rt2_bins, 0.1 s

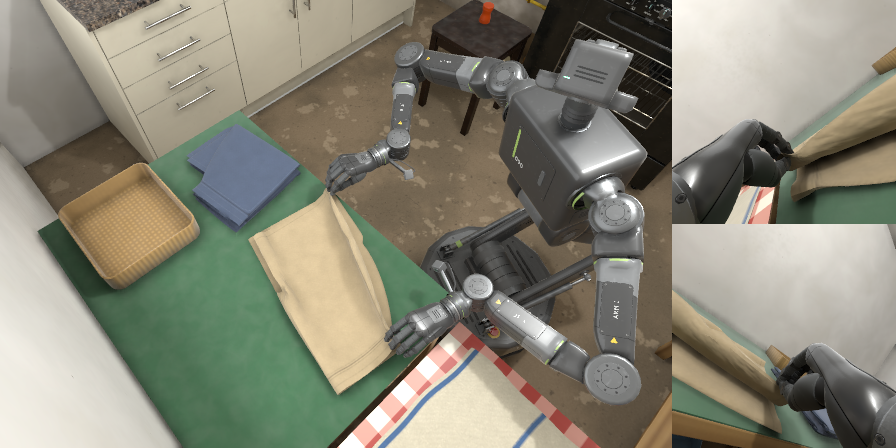R 557 -188 838, 71 14 -69, 67 13 73, 0, tips 13 52 119, 19 57 125, 3 57 126, -12 52 122, -28 54 109. L 563 257 831, 71 14 -69, -67 -14 -73, 0, tips 16 -50 121, 25 -58 126, 4 -57 125, -12 -51 122, -27 -53 109. Base. Camera 794 533 1871, -17 -51 -85, -95 32 0

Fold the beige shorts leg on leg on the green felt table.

0 126 128 126 128 128 128 255 128 128 128 128 128 128 128 128 128 128 128 128 128 128 128 127 127 126 128 128 128 255 128 128 128 128 128 128 128 128 128 128 128 128 128 128 128 128 128 128
